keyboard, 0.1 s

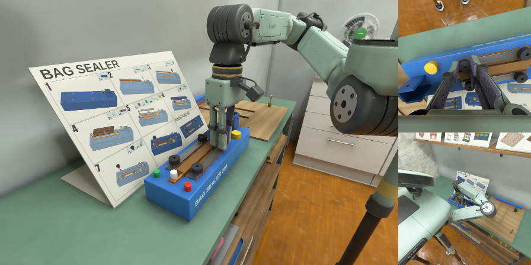R 59 234 439, 0 100 -1, -68 -1 -73, 22. Base. Camera 323, 0 45 89, 100 0 0

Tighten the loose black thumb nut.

> s1 e13 x7
